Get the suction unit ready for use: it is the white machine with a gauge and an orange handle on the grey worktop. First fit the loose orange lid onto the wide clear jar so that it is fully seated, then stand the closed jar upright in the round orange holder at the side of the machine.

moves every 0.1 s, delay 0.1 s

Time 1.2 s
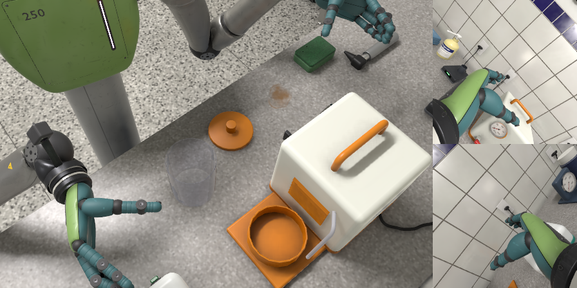C561 R475647292596504474474498403096t515488623i521606624m504606625r487607622l472604602e368696324 L568644394498502400400507503096t515512623i521394624m504394625r487393622l472396602e494714453

hold
Lm500502500
Li498500500m500519499r500511501l500502501
Li496500500m500544485r500542494l502524507
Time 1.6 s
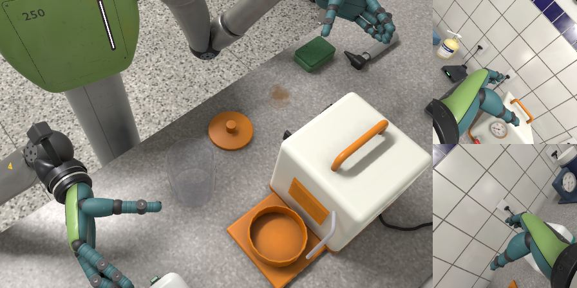C561 R475647292596504474474498403096t515488623i521606624m504606625r487607622l472604602e368696324 L568644394498502400400507503096t515512623i521394624m504394625r487393622l472396602e494714453

Li495500500m502554462r502563467l506554496
Lm502539457r503548448l507560467
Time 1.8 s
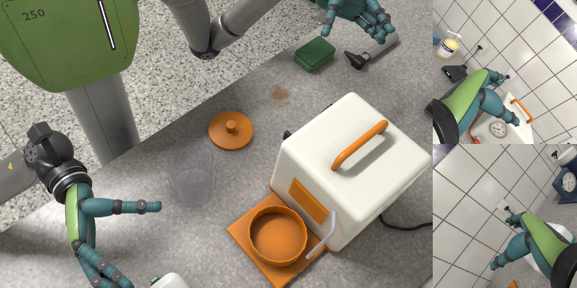C561 R475647292596504474474498403096t515488623i521606624m504606625r487607622l472604602e368696324 L568644394498502400400507503090t515512623i519395624m504419622r487412622l472404606e494714453

Li498500500m502515471l504536455
Ll501509467
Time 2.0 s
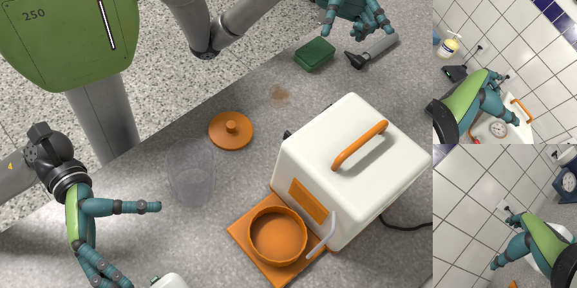C561 R475647292596504474474498403096t515488623i521606624m504606625r487607622l472604602e368696324 L568644394498502400400507503073t515512623i516396624m506453590r489458588l477453595e494714453

Lm500501494l500499488
Li500501500m500500496r500500495l501499494
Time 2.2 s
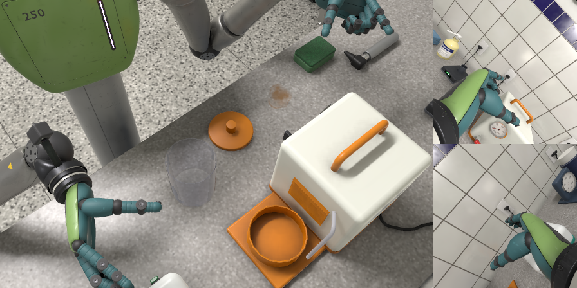C561 R475647292596504474474498403096t515488623i521606624m504606625r487607622l472604602e368696324 L568644394498502400400507503072t515512623i515395624m506456579r490460571l478462565e494714453

L497502499501502500500t500494502i500506502m500500497
L493506499503504500500t500489501i500511501
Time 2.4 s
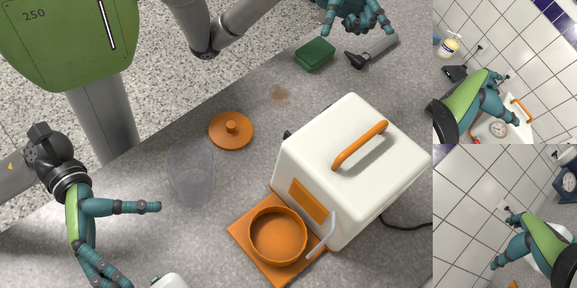C561 R475647292596504474474498403096t515488623i521606624m504606625r487607622l472604602e368696324 L568644394498502400400507503071t515512623i515395624m506457576r490460569l479462562e494714453

L489510498505507500500t500489501i500515501
L486513497507510500500t500489500i500511500
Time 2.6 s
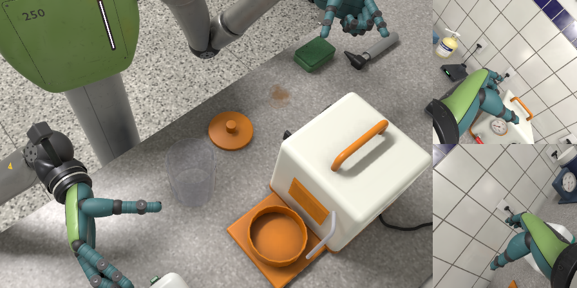C561 R475647292596504474474498403096t515488623i521606624m504606625r487607622l472604602e368696324 L566645394495504400400507506062t515506625i515402626m506456575r490460566l479461560e493714454

L483515496508512500500t500489500i500510500
L480517496509513499500t500490500i500504500
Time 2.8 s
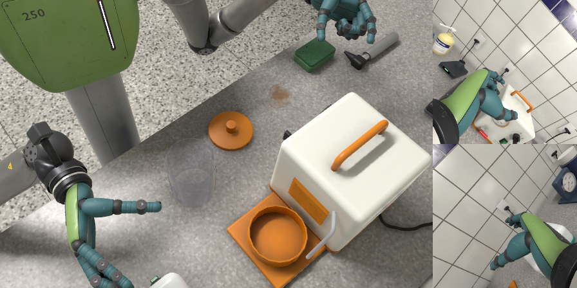C561 R475647292596504474474498403096t515488623i521606624m504606625r487607622l472604602e368696324 L563648393487509401401507513051t515499625i515411626m506456575r490460566l479461559e493713457

L479519496510514498500t500496500i500504500
L479519495510515498500t500497500
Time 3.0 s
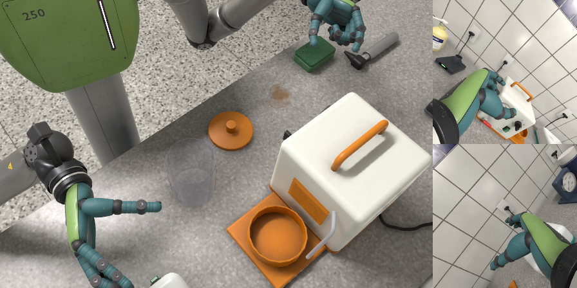C561 R475647292596504474474498403096t515488623i521606624m504606625r487607622l472604602e368696324 L558652392478516404403506523041t515492625i515416626m506456575r490460566l479461559e492712461

L479519495510515498500t500497500i500505500m500500499
L478519495510514497500t501485498i501516498m500500497r500499498l500499498
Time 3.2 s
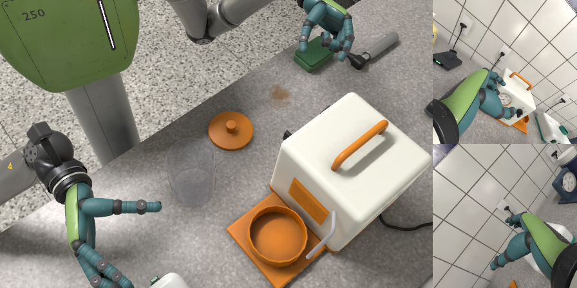C561 R475647292596504474474498403096t515488623i521606624m504606625r487607622l472604602e368696324 L553657391468523408406505534039t515491625i515417626m506456575r490460566l479461559e491710464

L478519495509514496500t500499500i500501500m500501500r500499500l500499500
L478519494509515496500i499494500m500500501r500500501l500500501
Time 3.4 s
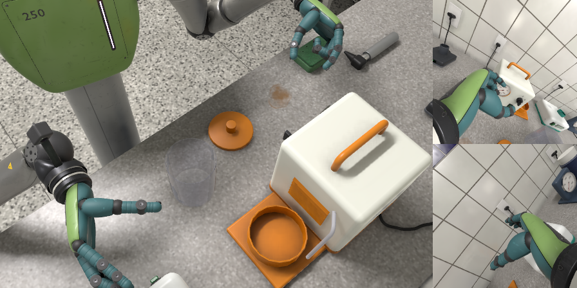C561 R475647292596504474474498403096t515488623i521606624m504606625r487607622l472604602e368696324 L548661391459531414411504545030t516485624i516424625m506456573r490460565l479461559e491709467

L478519494509514496500e503496507
L478519494509514495500
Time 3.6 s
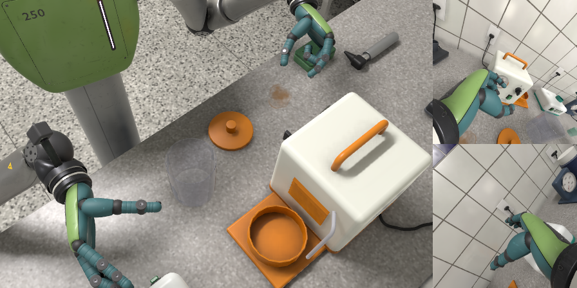C561 R475647292596504474474498403096t515488623i521606624m504606625r487607622l472604602e368696324 L543666390451538422416504555032t516486624i515421625m506457574r490460566l479461559e491708470

L477519494508514494500
L478519495508514494500
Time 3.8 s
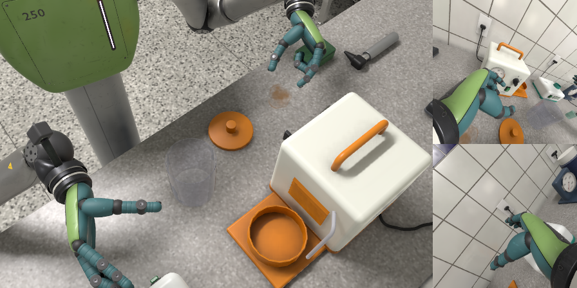C561 R475647292596504474474498403096t515488623i521606624m504606625r487607622l472604602e368696324 L537670388444545430423503563036t515488625i515418625m506456574r490460566l479461560e492707471

L477519494508514494500
L477520494507514493500
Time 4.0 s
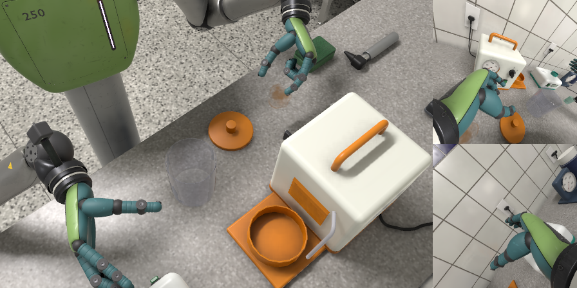C561 R475647292596504474474498403096t515488623i521606624m504606625r487607622l472604602e368696324 L532675388439551439430502571036t515488625i515418625m506456574r490460566l479461560e492706473

L476522494507514492500
L475526493507514492500
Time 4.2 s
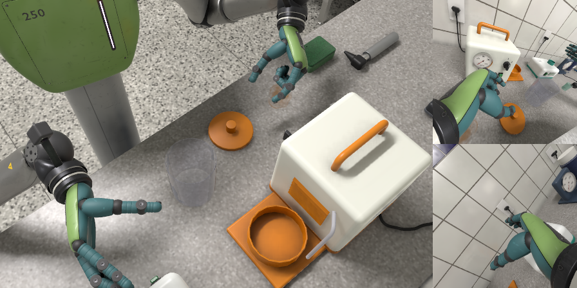C561 R475647292596504474474498403096t515488623i521606624m504606625r487607622l472604602e368696324 L527679386436557449438501579036t515488625i515418625m506456574r490460566l479461560e492705474

L477528493505512493500
L481528494503509495500e486503500
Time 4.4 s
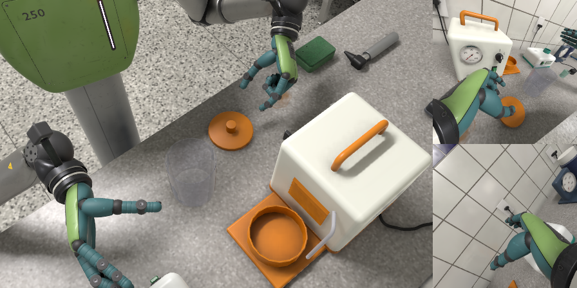C561 R475647292596504474474498403096t515488623i521606624m504606625r487607622l472604602e368696324 L521685385435564459447500585036t515488625i515418625m506456574r490460566l479461560e492705475

L487525496502505497500
L492520497
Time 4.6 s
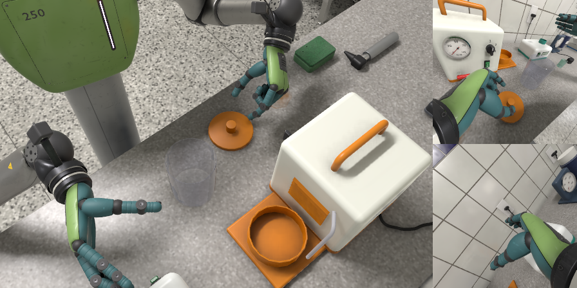C561 R475647292596504474474498403096t515488623i521606624m504606625r487607622l472604602e368696324 L517692384435567465454500589036t515488625i515418625m506456574r490460566l479461560e489705475

L496512498
hold
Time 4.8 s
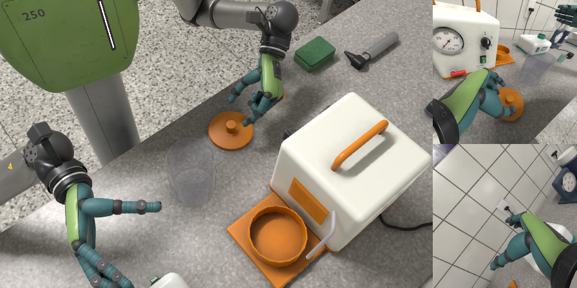C561 R475647292596504474474498403096t515488623i521606624m504606625r487607622l472604602e368696324 L515696384435568467455500589036t515488625i515418625m506456574r490460566l479461560e486706475

hold
L500501500t499499500i500501500
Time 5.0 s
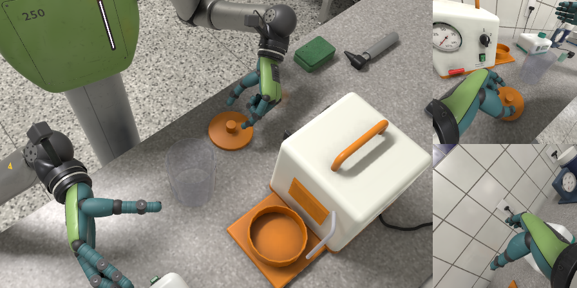C561 R475647292596504474474498403096t515488623i521606624m504606625r487607622l472604602e368696324 L515698383435568467455500589036t515488625i515418625m506456574r490460566l479461560e485706475

L498505497t499494500i500505500
L496511493
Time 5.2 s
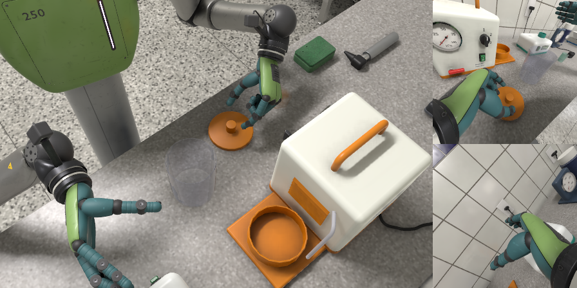C561 R475647292596504474474498403096t515488623i521606624m504606625r487607622l472604602e368696324 L514698383435568467455500589035t515488625i515418625m506456574r490460566l479461560e485706475

L495516492t500496500i500505500
L495519494t501497500i501504500
